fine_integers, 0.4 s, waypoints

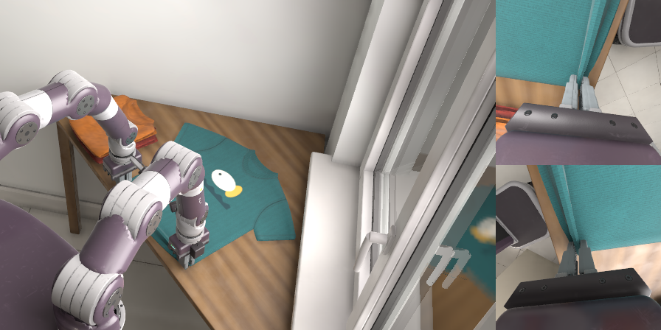R 448 -120 15, 0 0 -100, 98 -22 0, 10. L 517 175 15, 0 0 -100, -97 23 0, 10. Base. Camera -355 -704 1604, 56 32 -76, 61 -78 12
44806,-11962,1465,-24507,-19610,1,1003,51744,17550,1459,-19435,24674,-38,992,0,0,0

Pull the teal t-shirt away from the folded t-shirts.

44815,-12040,1276,-24523,-19638,42,703,51762,17615,1259,-19240,24779,-143,691,-34,-40,1
